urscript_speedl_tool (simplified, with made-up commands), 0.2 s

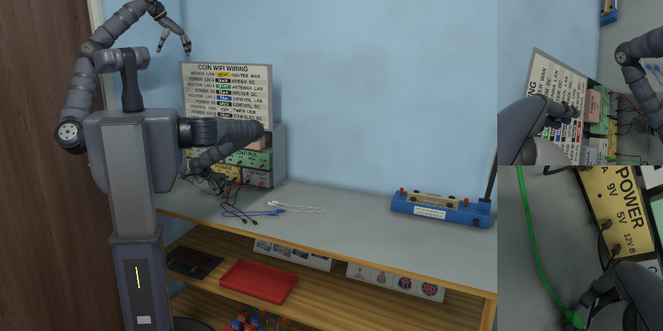R -156 823 1833, 41 91 -11, 28 -1 96, 5, tips 15 33 125, 15 62 127, 7 43 74, -10 40 66, -22 39 60. L -313 149 1768, -17 97 15, -98 -15 -15, 96, tips 15 12 123, 21 -106 124, 4 -106 125, -13 -107 122, -28 -104 102. Base. Camera 1599, -1 35 94, 100 3 0

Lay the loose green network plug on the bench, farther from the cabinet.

right: speedl(in_tool([0.001, 0.000, -0.002, 0.00, 0.00, 0.00]), a=5)
right: rq_move(255)
right: set_thumb([0.003, 0.019, -0.004])
right: set_index([0.003, -0.020, -0.010])
right: set_middle([0.000, 0.000, 0.000])
right: set_ring([0.000, 0.000, -0.005])
right: set_little([0.000, 0.000, 0.000])
left: speedl(in_tool([0.000, 0.000, 0.000, 0.00, 0.00, 0.00]), a=5)
left: rq_move(0)
left: set_thumb([0.000, 0.000, 0.000])
left: set_index([0.000, 0.000, 0.000])
left: set_middle([0.000, 0.000, 0.000])
left: set_ring([0.000, 0.000, 0.000])
left: set_little([0.000, 0.000, 0.000])
set_base([0.000, 0.000, 0.00])
